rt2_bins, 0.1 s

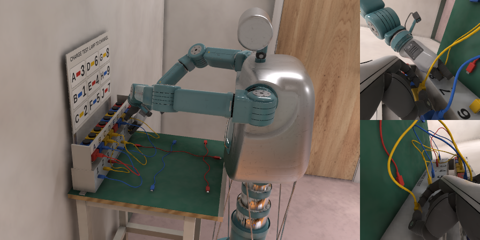R 607 -166 51, 58 5 -81, -4 100 3, 3, tips 19 33 106, 20 58 108, 7 45 62. L 604 -112 147, 56 1 -83, 6 100 5, 4, tips 19 -33 106, 19 -59 107, 6 -45 62. Base. Camera 155 1277 847, 13 -89 -43, -98 -17 5

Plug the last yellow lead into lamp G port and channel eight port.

0 128 128 128 128 128 128 255 128 128 128 128 128 128 128 128 128 126 128 128 128 128 128 238 128 129 128 128 128 128 128 128 128 128 128 128
